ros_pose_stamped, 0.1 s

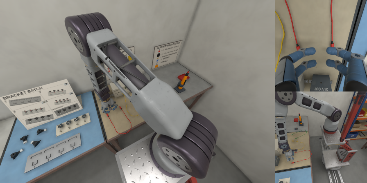R 661 181 61, 0 -1 -100, -10 100 -1, 25, tips 18 -20 131, 18 20 131, -18 20 131, -18 -21 131. Base. Head -27 49. Camera 188 155 772, 59 -30 -75, -45 -89 0
pose: {position: {x: 0.6610, y: 0.1811, z: 0.0613}, orientation: {x: 0.048, y: -0.999, z: 0.003, w: 0.002}}
gripper: {position: 0.0248}
thumb: {thumb_x: 0.0183, thumb_y: -0.0204, thumb_z: 0.1307}
index: {index_x: 0.0184, index_y: 0.0204, index_z: 0.1306}
middle: {middle_x: -0.0184, middle_y: 0.0201, middle_z: 0.1307}
ring: {ring_x: -0.0184, ring_y: -0.0205, ring_z: 0.1307}
base: {forward: 0.0000, left: 0.0000, turn_left: 0.000}
head: {pan: -0.469, tilt: 0.852}

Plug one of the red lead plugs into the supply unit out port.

pose: {position: {x: 0.6410, y: 0.2131, z: 0.0459}, orientation: {x: 0.066, y: -0.998, z: 0.001, w: 0.001}}
gripper: {position: 0.0245}
thumb: {thumb_x: 0.0183, thumb_y: -0.0203, thumb_z: 0.1307}
index: {index_x: 0.0184, index_y: 0.0202, index_z: 0.1305}
middle: {middle_x: -0.0184, middle_y: 0.0208, middle_z: 0.1309}
ring: {ring_x: -0.0184, ring_y: -0.0211, ring_z: 0.1311}
base: {forward: 0.0000, left: 0.0001, turn_left: 0.000}
